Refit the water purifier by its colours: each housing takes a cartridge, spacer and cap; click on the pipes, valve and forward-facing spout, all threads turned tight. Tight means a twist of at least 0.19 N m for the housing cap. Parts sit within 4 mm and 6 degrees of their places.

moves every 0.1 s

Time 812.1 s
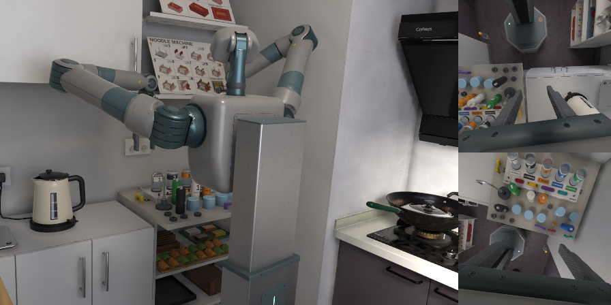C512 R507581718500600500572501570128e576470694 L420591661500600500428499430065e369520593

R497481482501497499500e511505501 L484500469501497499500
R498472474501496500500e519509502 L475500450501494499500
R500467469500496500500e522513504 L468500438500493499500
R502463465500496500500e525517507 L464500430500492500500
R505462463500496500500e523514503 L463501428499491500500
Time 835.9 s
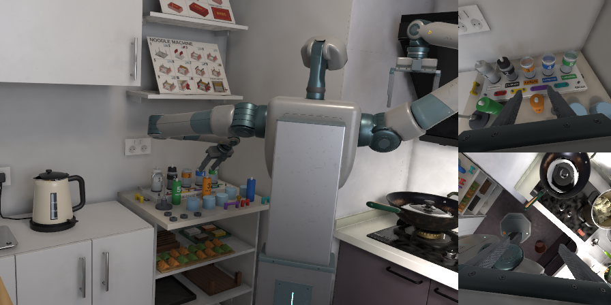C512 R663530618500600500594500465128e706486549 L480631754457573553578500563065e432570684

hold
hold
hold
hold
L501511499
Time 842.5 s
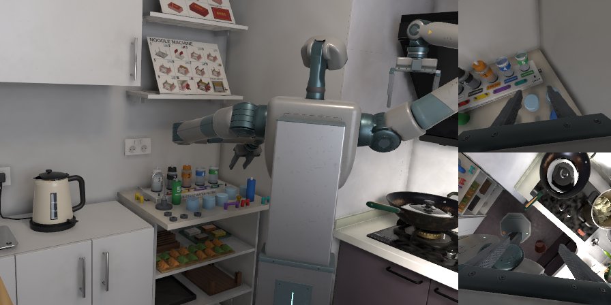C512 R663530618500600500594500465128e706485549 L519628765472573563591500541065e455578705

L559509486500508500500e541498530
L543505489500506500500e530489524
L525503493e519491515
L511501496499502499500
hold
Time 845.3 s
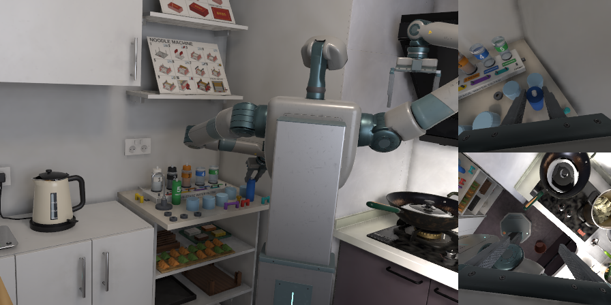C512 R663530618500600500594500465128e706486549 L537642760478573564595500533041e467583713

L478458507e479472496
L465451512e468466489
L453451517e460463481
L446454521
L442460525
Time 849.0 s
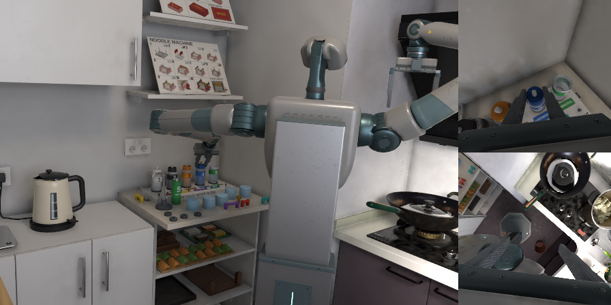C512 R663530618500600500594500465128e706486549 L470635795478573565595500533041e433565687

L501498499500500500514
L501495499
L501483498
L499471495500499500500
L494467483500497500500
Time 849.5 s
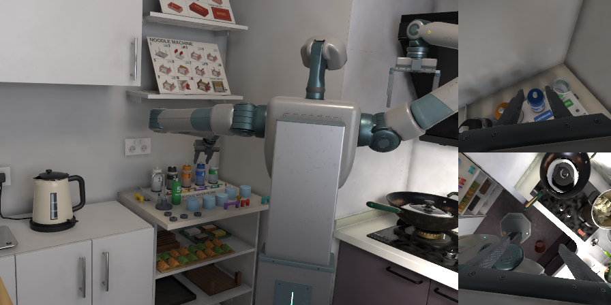C512 R663530618500600500594500465128e706486549 L470629794478573565594500533055e432563686

L487472467500493500500
L479482448500486500500
L474491435500480500510
L472500427500474500500
L471506424500472500500e489494479
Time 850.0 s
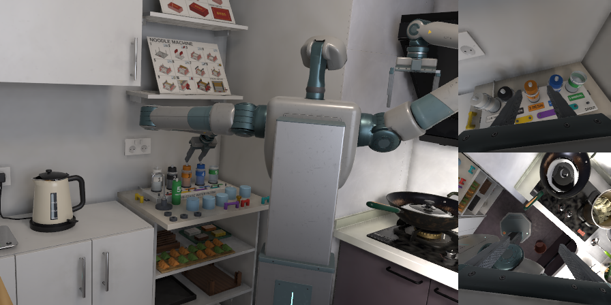C512 R663530618500600500594500465128e706486549 L460624769462573557583499556065e425560675

L472510423499471501500
L472512423499473501500
L474512425499476500500
L476512430500480500500
L480509443499485500500
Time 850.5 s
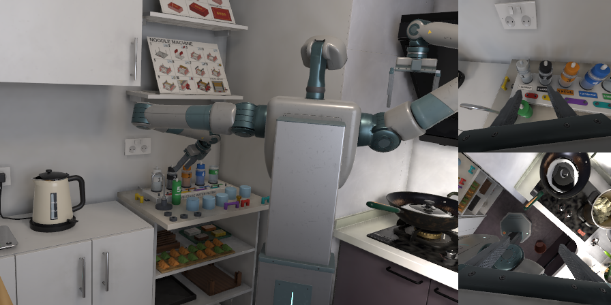C512 R663530618500600500594500465128e706485549 L448629738444573540557499582065e420557665

L485507457499490500500
L492504475499494500500
hold
hold
hold
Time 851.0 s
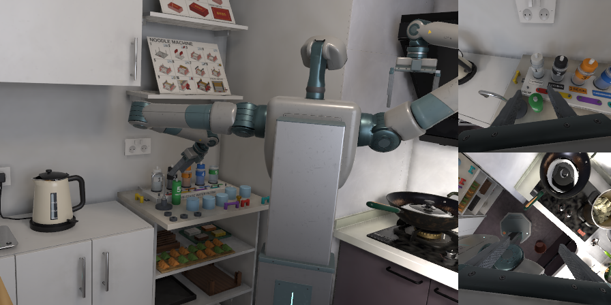C512 R663530618500600500594500465128e706485549 L445631730442573535552500586065e418556660

hold
L499511498
L499522497
L499528497
L500526498
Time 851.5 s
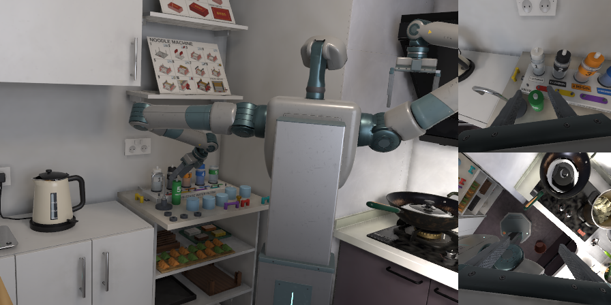C512 R663530618500600500594500465128e706485549 L445638729442573535551500586065e418557661

L500519499
L500513498
L501505499
L501502499500500500462
hold
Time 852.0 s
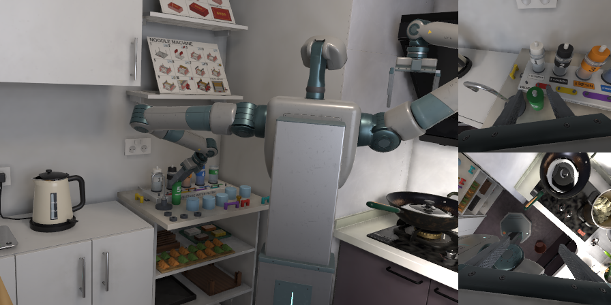C512 R663530618500600500594500465128e706485549 L445643729442573535551500586045e419559663

hold
hold
L501497499
L504486501
L509473505
L521461516
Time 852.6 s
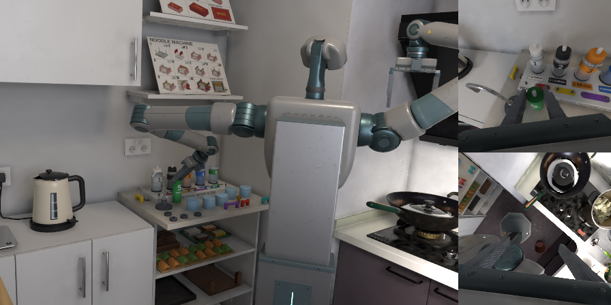C512 R663530618500600500594500465128e706485549 L446639730442573535551500586042e419559663

L532457526e514502532
L540458538
L541460546
L539465552
L537468556
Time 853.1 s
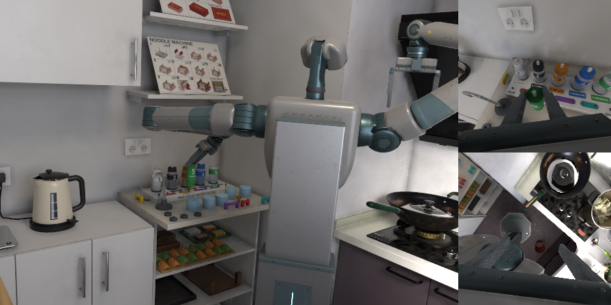C512 R663530618500600500594500465128e706485549 L460624744442574534551501586042e428561681

L535470558501501500500
L533472559
L531476561e541490547
L530480563e542484545
L526485567e545487543
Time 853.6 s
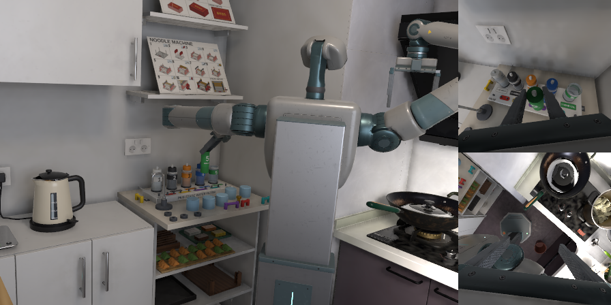C512 R663530618500600500594500465128e706485549 L476611773442574534551501586042e446559702

L522490568501500500500e546494539
L518496567e546498535
L514499563
L509501551
L506501537
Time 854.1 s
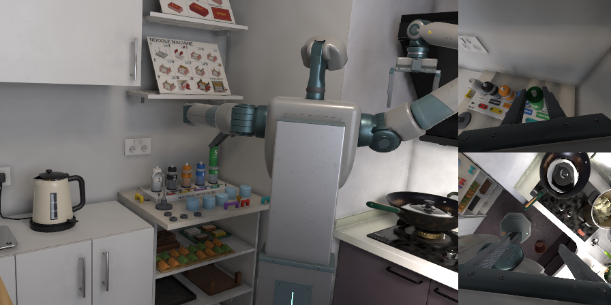C512 R663530618500600500594500465128e706486548 L485609802442574534551501586042e466557717

L502501520
L500500508
hold
hold
hold
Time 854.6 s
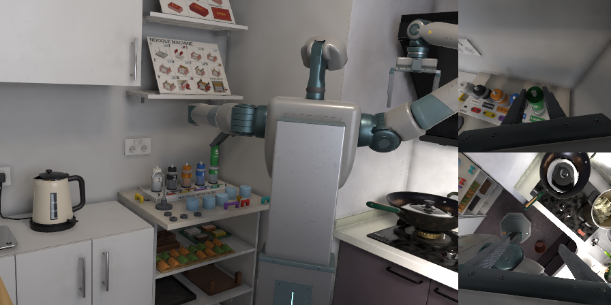C512 R663530618500600500594500465128e706486548 L486610807442573535551500586042e469558719

L500502499
L500505499
L500508498501500501500
L500510498
L499518498
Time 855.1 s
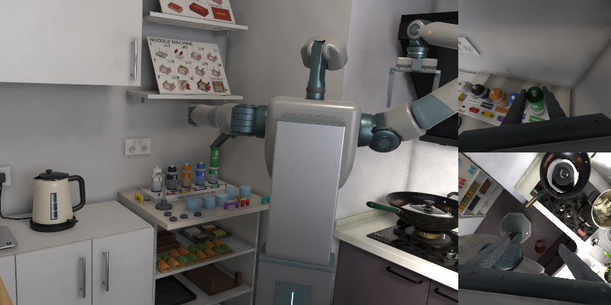C512 R663530618500600500594500465128e706486548 L486613807441573535551500586042e469559719

L499528499
L499538499
L500542499
L500539498
L500532498
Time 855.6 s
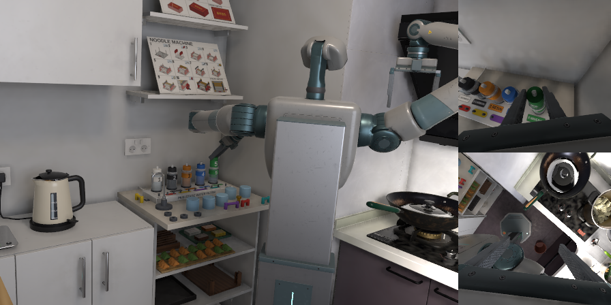C512 R663530618500600500594500465128e706486548 L485629807441573535551500586042e471567719

L500522499
L500515499
L500507499
hold
hold
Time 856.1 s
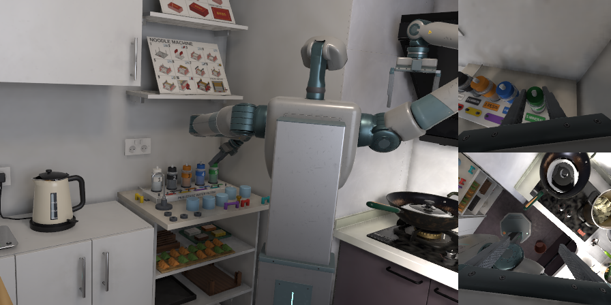C512 R663530618500600500594500465128e706486548 L485635807441573535551500586042e472570719

L500499499500500499513
L500496499
L499484499
L500473496499500499500
L502471485497499496500e489483497
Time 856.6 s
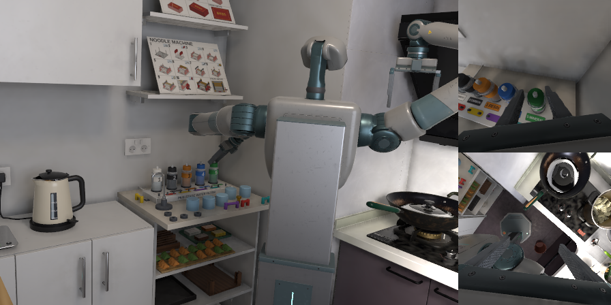C512 R663530618500600500594500465128e706486548 L485631807442573535551500586055e471569718

L505478471495498491500e482486493
L508496454492494484500e475494487
L511514443489490478495e471502482
L512533439487486474500
L513545440488485473500
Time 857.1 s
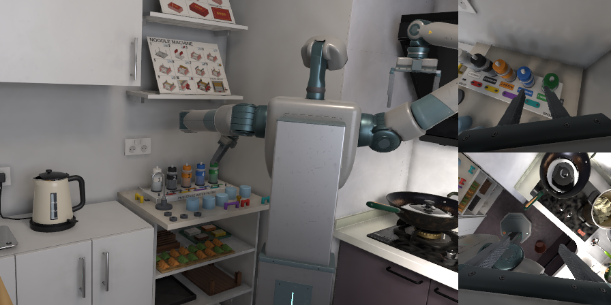C512 R663530618500600500594500465128e706486548 L489631788459589520543499591050e459566712

L514552442489486474500
L514553444491487476500
L514552448493488478500
L513548453495489481500
L510539462496492485500
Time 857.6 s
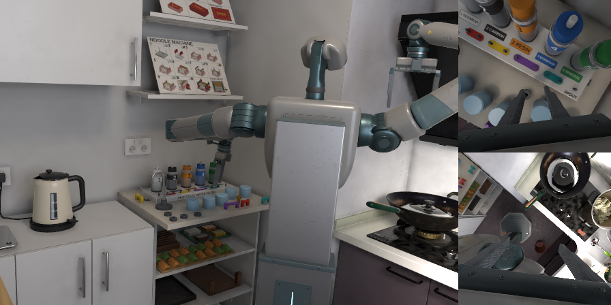C512 R663530618500600500594500465128e706486548 L495654765490599503524500597050e446576699

L508528472497494489500
L505516483
hold
L501501497500500499500
L500499499
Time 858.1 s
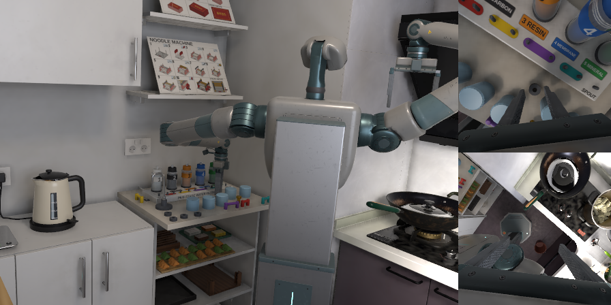C512 R663530618500600500594500465128e706486549 L497662758499600500519500598050e443579694

hold
L500500499
L500508499
L501517499
L501519499
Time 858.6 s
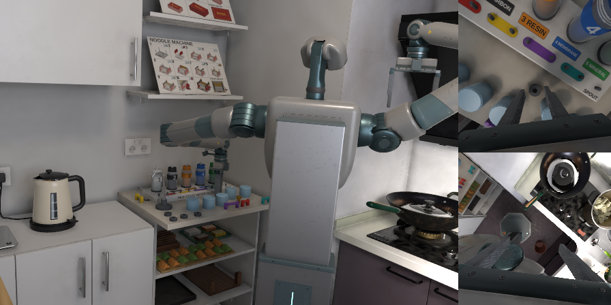C512 R663530618500600500594500465128e706486549 L497665758500600500519500598050e443580694

L500514500
L500507500
L500502499500500500468
hold
hold
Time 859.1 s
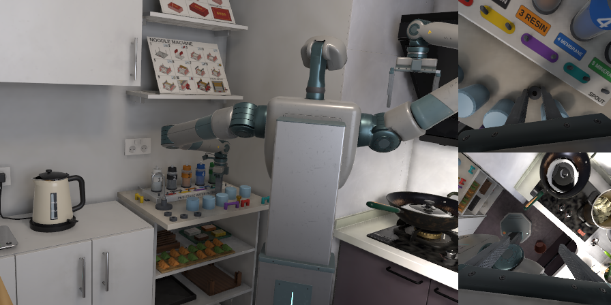C512 R663530618500600500594500465128e706486549 L497669758500600500519500598032e444581694

hold
L500497500
L499485505
L498469513500499500500
L495452525
L493442536500498500500e509477517
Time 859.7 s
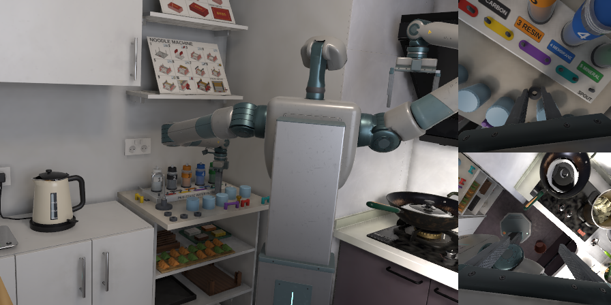C512 R663530618500600500594500465128e706486549 L496660762500600500518500598032e444578696

L491437543
L490436547500500500500
L489439551
L488445554
L487458556
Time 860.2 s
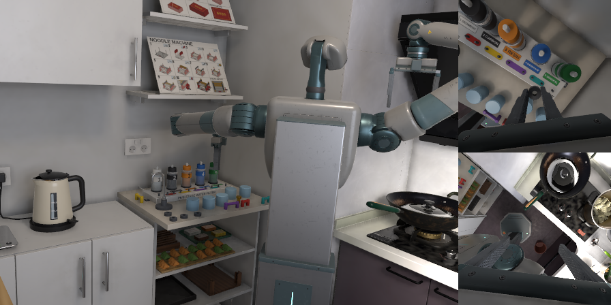C512 R663530618500600500594500465128e706486549 L492636781501600499518501598032e454568708

L487473557
L489487552
L491497544502501501500
L494502528
hold
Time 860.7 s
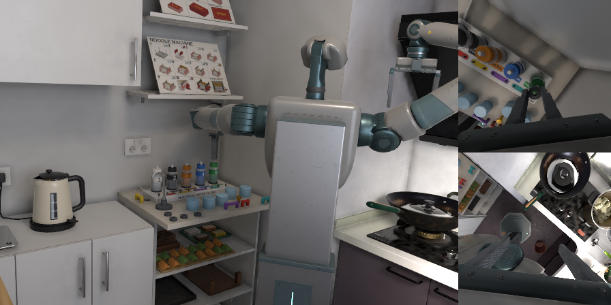C512 R663530618500600500594500465128e706486548 L488627804501600499519501598032e474562721

L498501503
hold
hold
hold
hold
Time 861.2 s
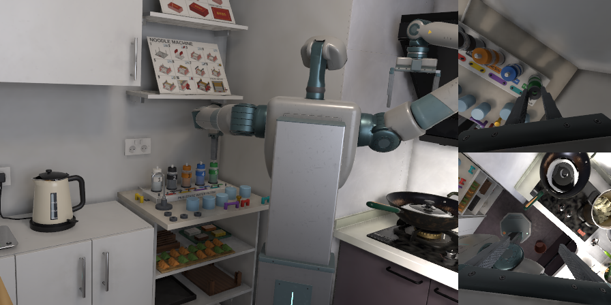C512 R663530618500600500594500465128e706486548 L487628806500600500519500598032e475562722

hold
L501499498
hold
hold
hold
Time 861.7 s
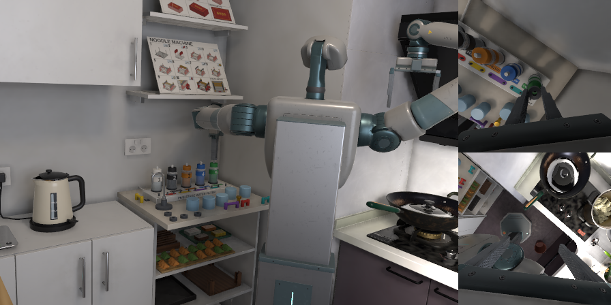C512 R663530618500600500594500465128e706486548 L488628806500600500519500598032e475562721

L500502499
L500506499
L500511499
L500515499
L500515498
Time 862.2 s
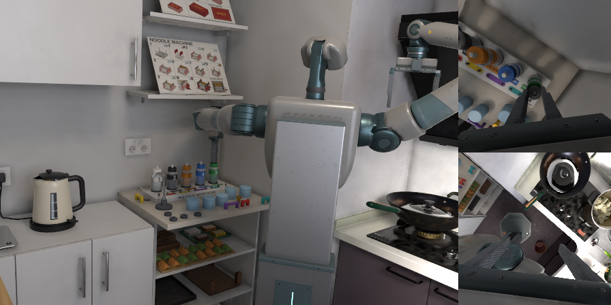C512 R663530618500600500594500465128e706486548 L488632806500600500519500598032e476564722

L500514498
L500511499
L500513499
L500514499
L500513499
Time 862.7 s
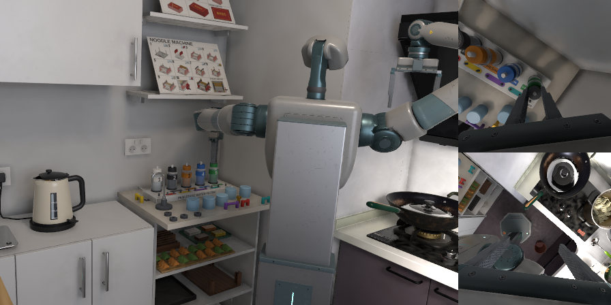C512 R664530617500600500594500465128e706485549 L488633806500600501519499598032e477565722

L500507499
L500501499
L499499499
hold
hold
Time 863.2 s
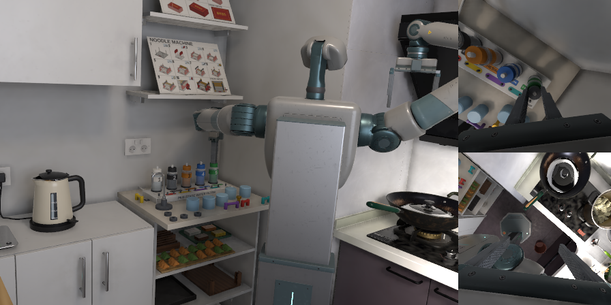C512 R663530618500600500594500465128e706486549 L488633806500600500519500598032e476564722

hold
hold
hold
hold
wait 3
L499498499500500501514
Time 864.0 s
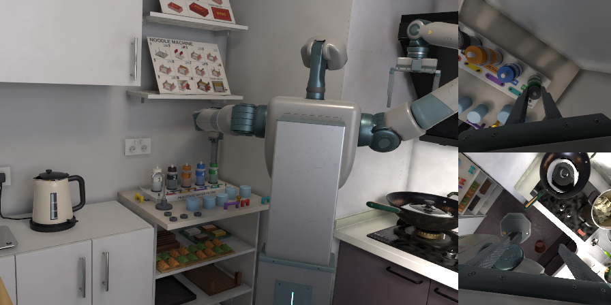C512 R663530618500600500594500465128e706486548 L488633806500600500519500598032e476564721

L499495498
L499486493
L499477485
L497478470
L496486456500501499504
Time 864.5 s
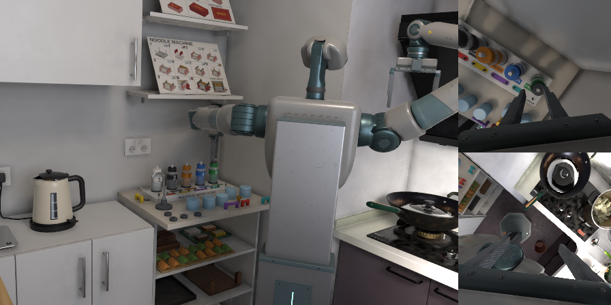C512 R663530618500600500594500465128e706486548 L487627802499600500519500598046e469563718

L494496441
L494502431
L494508424
L494511422
L494514422
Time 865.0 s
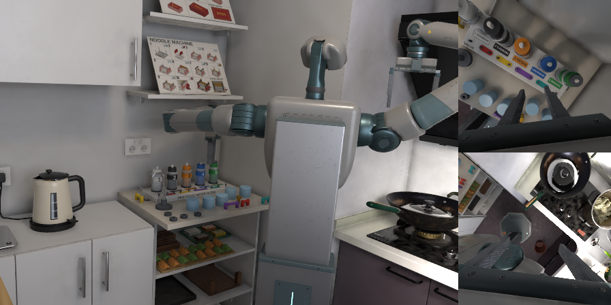C512 R663530618500600500594500465128e706486548 L484628774499600501520499598050e443565698

L494516423498499499500
L494518423
L494519424
L494520424
L494520424
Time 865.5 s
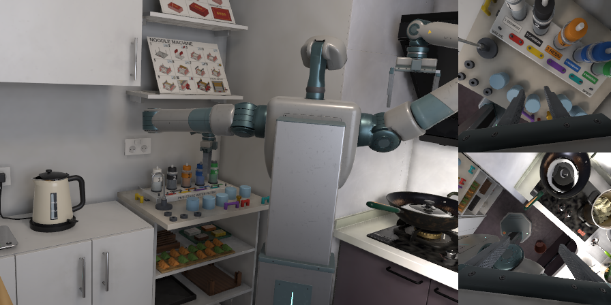C512 R663530618500600500594500465128e706486549 L481635744500600501519499598050e425562676

L494519424499501500500
L494519424
L494520424
L494523425499500499500
L495530433
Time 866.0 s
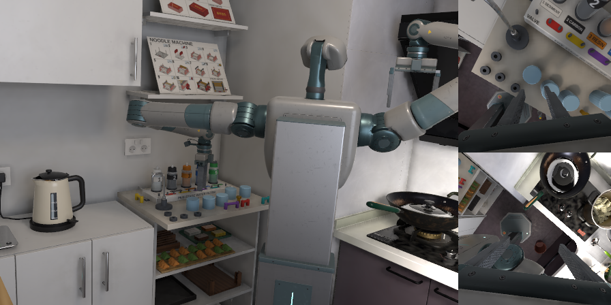C512 R663530618500600500594500465128e706485549 L477645708499600501520499598050e416553655

L496538445499499499500
L497540462
L498535479
L500524491
hold
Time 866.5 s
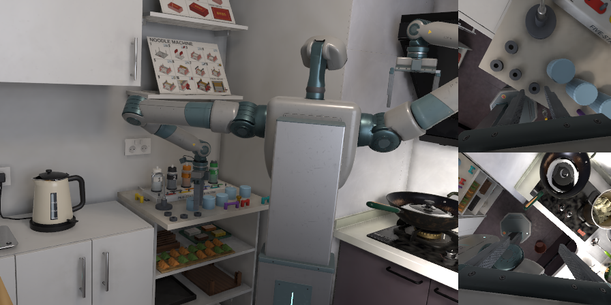C512 R663530618500600500594500465128e706485549 L476661692500600500519500598050e415551651

hold
hold
L500509499
L500518499
L501521499
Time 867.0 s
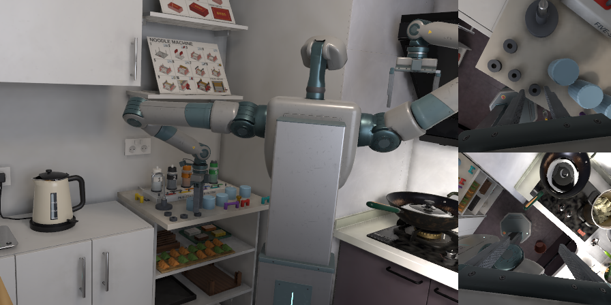C512 R663530618500600500594500465128e706485549 L475664692500600500519500598050e415553652

L501515499
L500508500
L500502499500500500468
L501500499
hold
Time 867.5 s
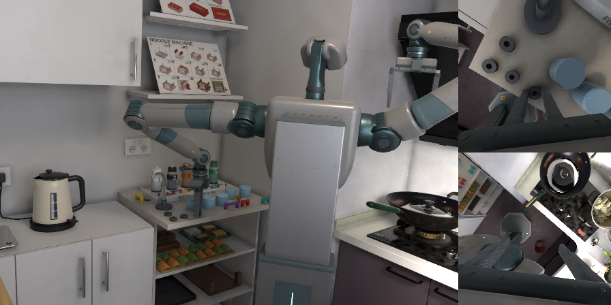C512 R663530618500600500594500465128e706485549 L476669692500600500519500598034e416555654

hold
L500497499
L500485500
L501470503
L502454514
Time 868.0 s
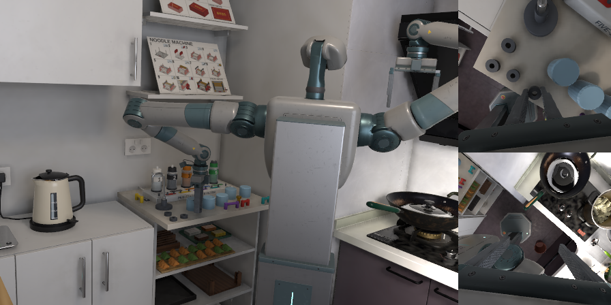C512 R663530618500600500594500465128e706485549 L476663693500600500519500598032e415553653

L502446527
L503448542500500500500
L502455555
L501463564
L499468569e512518537
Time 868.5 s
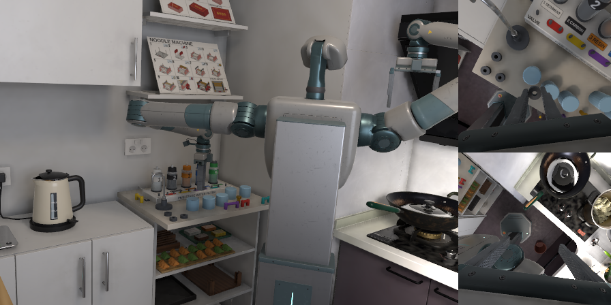C512 R663530618500600500594500465128e706485549 L477642715500600499519501598032e416554657

L497472570e515516540
L495474571
L494477571
L494478571
L494481572
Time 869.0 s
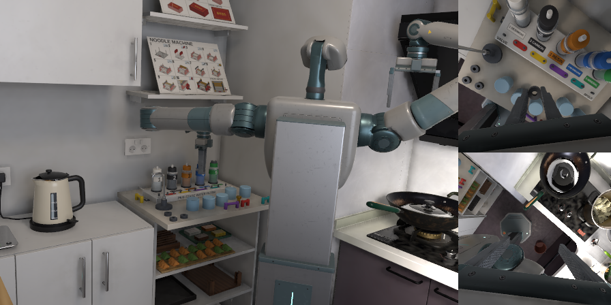C512 R663530618500600500594500465128e706486549 L475632747501600499519501598032e425561675

L494483573502501501500
L494487573
L494490573
L493494571e544503551
L493497566e546499549
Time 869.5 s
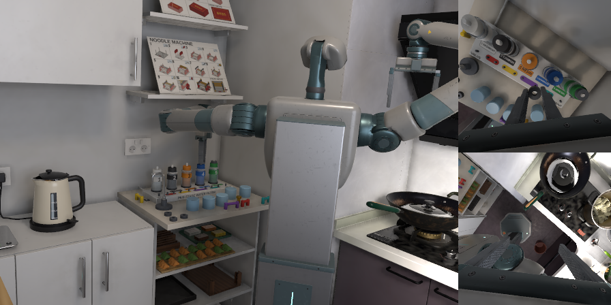C512 R663530618500600500594500465128e706486549 L473627776501600499520501598032e441565697

L493500553501499502500
L495501538
L496501521
hold
hold
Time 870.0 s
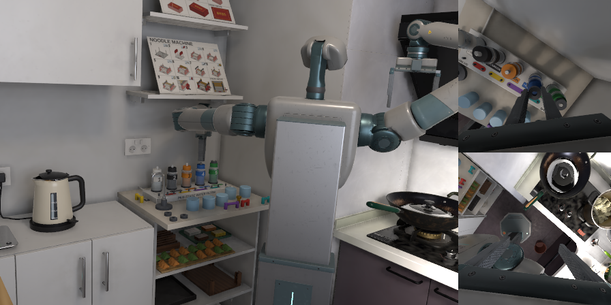C512 R663530618500600500594500465128e706486548 L471627792500600500519500598032e454564709

L499500499501500500500
L500500499
hold
L500502500
L499506500
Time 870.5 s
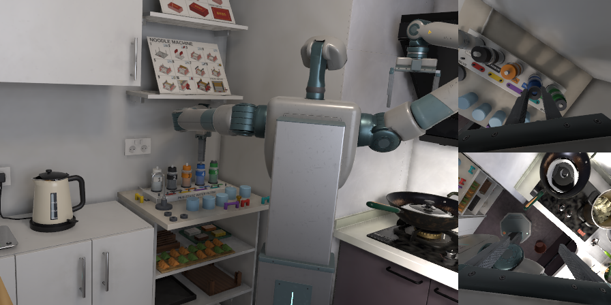C512 R663530618500600500594500465128e706486548 L471628792500600500519500598032e454564709

L499512500
L500516499
L500516499
L500514499
L500512499
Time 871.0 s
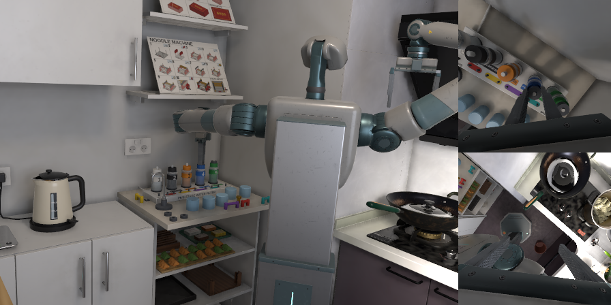C512 R663530618500600500594500465128e706486548 L471633793500600500519500598032e455566709

L500514499
L500515499
L499514499
L499508499
L500502499
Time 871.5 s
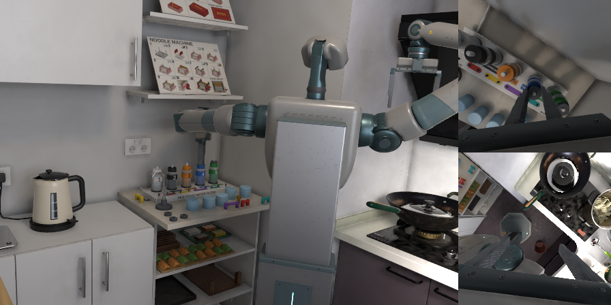C512 R664531618500600500594500465128e706485549 L471633793500600500519500598032e455566709

L500500498
hold
L500500498
hold
hold
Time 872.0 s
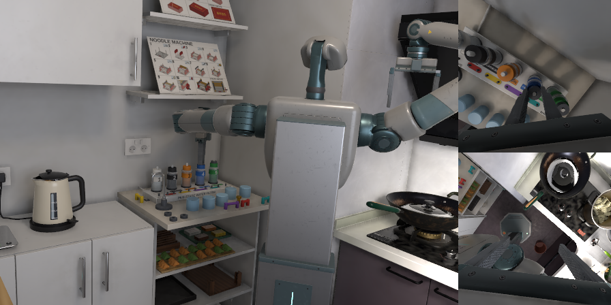C512 R663530618500600500594500465128e706486548 L471633793500600500519500598032e455566709

L500499499500500500514
L500496498
L500489491
L499480480500499500500
L496478461
L494482443500498499504
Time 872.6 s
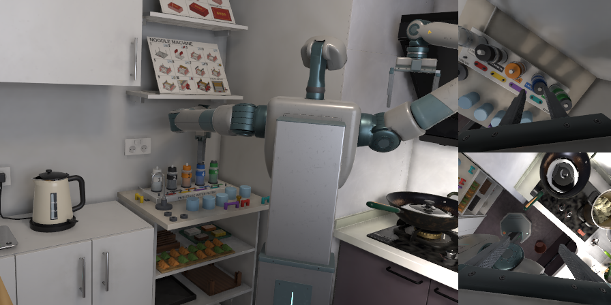C512 R663530618500600500594500465128e706486548 L470628787499600500518500598046e449564704

L492490428500497499500
L493498422499496499500
L494506420499495499500
L495513421499495499500
L495519422499495499500
